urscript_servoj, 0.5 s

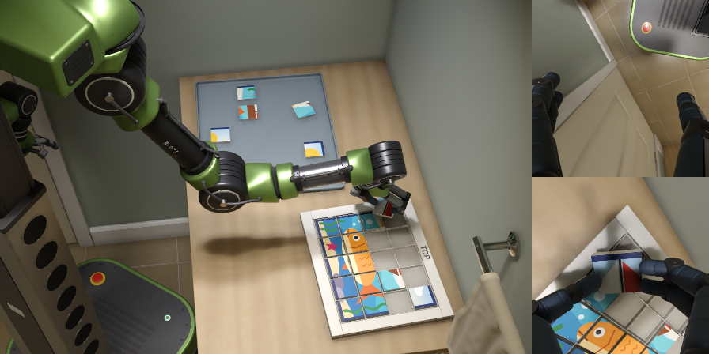R joints 55 21 80 24 -111 33, 437 -646 859, 27 -31 -91, 2 -94 33, 38, tips 0 -28 129, 12 27 131, -12 27 131. L joints 4 -44 124 0 -108 -1, 157 225 764, 21 1 -98, -98 -5 -21, 126, tips 0 75 145, 12 -74 147, -12 -74 147. Torso joints 649. Base. Camera -559 -907 2253, 53 31 -79, 51 -86 0
servoj([0.9573, 0.3745, 1.3949, 0.4105, -1.9403, 0.5776]) # right
rq_move(179) # right
set_thumb([0.000, -0.028, 0.129]) # right
set_index([0.012, 0.027, 0.131]) # right
set_middle([-0.012, 0.027, 0.131]) # right
servoj([0.0627, -0.7629, 2.1570, -0.0061, -1.8804, -0.0108]) # left
rq_move(0) # left
set_thumb([0.000, 0.075, 0.145]) # left
set_index([0.012, -0.074, 0.147]) # left
set_middle([-0.012, -0.074, 0.147]) # left
set_torso([0.649])
set_base([0.000, 0.000, 0.0000])

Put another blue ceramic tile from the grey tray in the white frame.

servoj([1.1960, 0.6617, 0.8604, 0.6702, -1.7320, 1.2359]) # right
rq_move(209) # right
set_thumb([0.000, -0.021, 0.126]) # right
set_index([0.012, 0.021, 0.129]) # right
set_middle([-0.012, 0.022, 0.130]) # right
servoj([0.0659, -0.7622, 2.1562, -0.0078, -1.8806, -0.0139]) # left
